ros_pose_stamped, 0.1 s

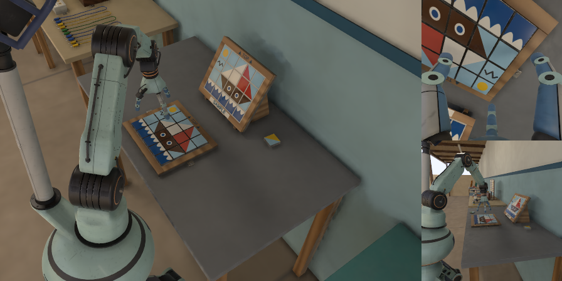R 444 240 81, -1 -10 -99, 33 94 -10, 142, tips 0 -81 147, 70 41 147, -70 41 147. Base. Camera -298 -577 1074, 54 40 -74, 60 -80 1
pose: {position: {x: 0.4439, y: 0.2403, z: 0.0812}, orientation: {x: 0.167, y: 0.985, z: -0.050, w: 0.001}}
gripper: {position: 0.1421}
thumb: {thumb_x: 0.0000, thumb_y: -0.0811, thumb_z: 0.1469}
index: {index_x: 0.0701, index_y: 0.0406, index_z: 0.1470}
middle: {middle_x: -0.0704, middle_y: 0.0406, middle_z: 0.1471}
base: {forward: 0.0000, left: 0.0000, turn_left: 0.000}

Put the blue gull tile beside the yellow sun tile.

pose: {position: {x: 0.4078, y: 0.2121, z: 0.1112}, orientation: {x: 0.167, y: 0.985, z: -0.038, w: 0.001}}
thumb: {thumb_x: 0.0000, thumb_y: -0.0817, thumb_z: 0.1467}
index: {index_x: 0.0707, index_y: 0.0411, index_z: 0.1471}
middle: {middle_x: -0.0706, middle_y: 0.0413, middle_z: 0.1469}
base: {forward: -0.0001, left: 0.0001, turn_left: 0.000}
